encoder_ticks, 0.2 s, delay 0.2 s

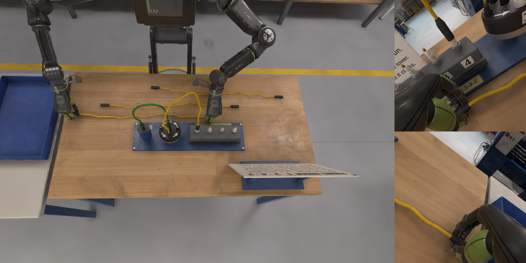R joints 75 77 -107 89 75 -22 25, 479 -455 24, 0 8 -100, 100 0 -1, 11, tips 15 33 124, 23 59 125, 6 59 125, -10 41 59, -21 40 54. L joints 47 54 -72 109 30 -57 66, 487 213 25, 0 -9 -100, -100 1 0, 11, tips 15 -33 124, 23 -58 125, 6 -59 125, -10 -41 58, -21 -39 53. Torso joints 466. Base. Camera 1005 90 1111, -37 6 -93, 1 100 6
2902,2922,829,3059,2897,1799,2334,11,15,33,124,23,59,125,6,59,125,-10,41,59,-21,40,54,2588,2665,1227,3287,2391,1396,2796,11,15,-33,124,23,-58,125,6,-59,125,-10,-41,58,-21,-39,53,466,0,0,2048

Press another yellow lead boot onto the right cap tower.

2864,2951,916,2995,3404,1773,1916,0,17,50,119,22,51,123,5,52,122,-10,41,56,-21,41,52,2575,2753,1277,3287,2568,1588,2760,0,16,-50,119,22,-50,122,6,-51,122,-10,-42,56,-21,-41,51,466,0,0,2048
